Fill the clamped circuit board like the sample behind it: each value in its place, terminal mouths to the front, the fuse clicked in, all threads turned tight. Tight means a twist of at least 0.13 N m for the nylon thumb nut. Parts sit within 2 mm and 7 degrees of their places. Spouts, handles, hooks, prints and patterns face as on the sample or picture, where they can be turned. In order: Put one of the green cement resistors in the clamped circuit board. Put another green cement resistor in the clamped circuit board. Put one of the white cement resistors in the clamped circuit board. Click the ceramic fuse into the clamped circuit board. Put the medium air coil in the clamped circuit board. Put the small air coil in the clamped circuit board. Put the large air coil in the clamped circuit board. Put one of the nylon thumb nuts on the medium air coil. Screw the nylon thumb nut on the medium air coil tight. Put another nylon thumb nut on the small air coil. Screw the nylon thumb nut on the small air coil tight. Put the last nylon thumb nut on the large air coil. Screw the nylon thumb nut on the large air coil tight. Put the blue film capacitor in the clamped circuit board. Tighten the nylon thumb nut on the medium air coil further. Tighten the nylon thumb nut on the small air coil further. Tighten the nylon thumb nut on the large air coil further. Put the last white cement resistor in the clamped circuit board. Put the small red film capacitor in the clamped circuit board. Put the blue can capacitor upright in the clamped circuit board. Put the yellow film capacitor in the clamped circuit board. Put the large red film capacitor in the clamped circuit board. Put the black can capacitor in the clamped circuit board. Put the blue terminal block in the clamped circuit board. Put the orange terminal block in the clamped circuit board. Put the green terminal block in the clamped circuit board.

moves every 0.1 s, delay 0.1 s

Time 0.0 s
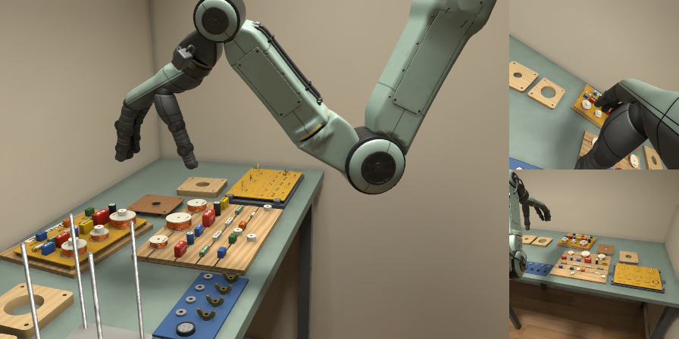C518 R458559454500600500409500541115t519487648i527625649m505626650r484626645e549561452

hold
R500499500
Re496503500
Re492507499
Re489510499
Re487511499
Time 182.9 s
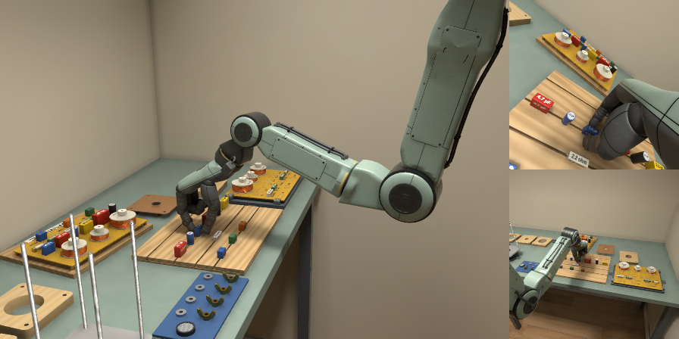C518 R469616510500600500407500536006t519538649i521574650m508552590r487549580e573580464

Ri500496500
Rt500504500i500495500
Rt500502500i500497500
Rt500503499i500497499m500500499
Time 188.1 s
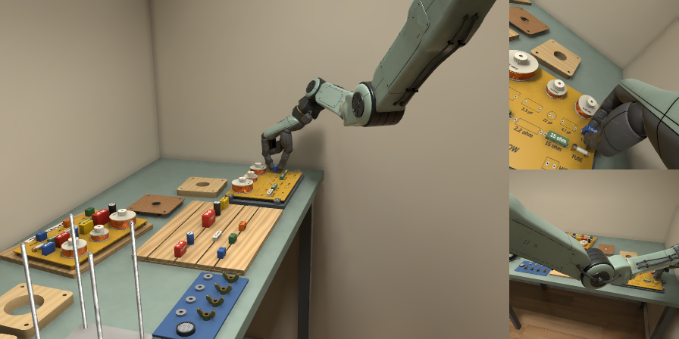C518 R517614617497600501407497538000t520543648i522569650m508554575r486551568e570550527

R500501500
R500502500
R500502500
hold
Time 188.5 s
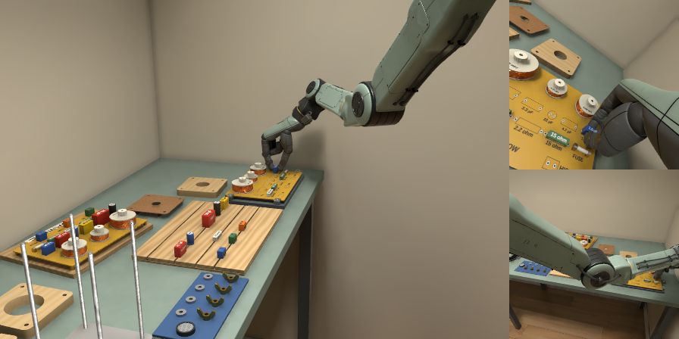C518 R517614617497600501407497538000t520543648i522569650m508554575r486551568e570550527

hold
Rt501505499i501495499
Rt501500500i500499500
Rt500499500i500501500
hold
Rt500499500i500501500
Ri500501500
Rt500497500i499503500
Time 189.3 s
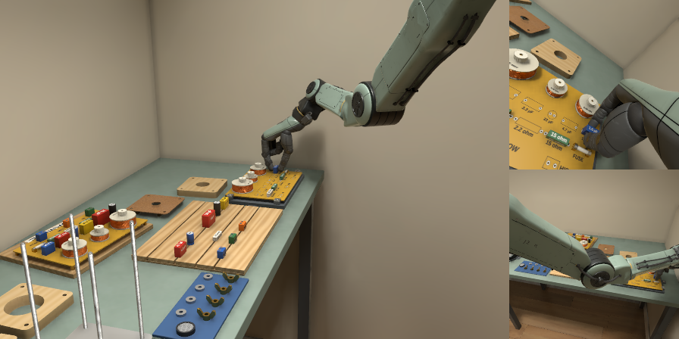C518 R517614617497600501407497538002t520541649i522571651m508554575r486551568e570550527

hold
Rm500500502r500499502
Rm500499506r500499506
Rm500496507r501497508
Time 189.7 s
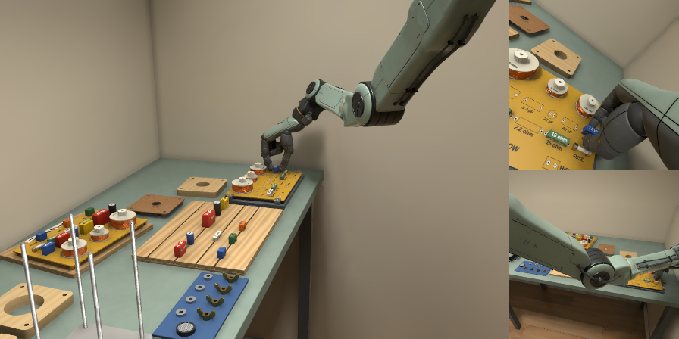C518 R517614617497600501407497538006t519539649i521574651m508554576r486551568e570550527

Rm500499505r501498508
Rm500500503r501499506
Rm500500503
Rm500500503
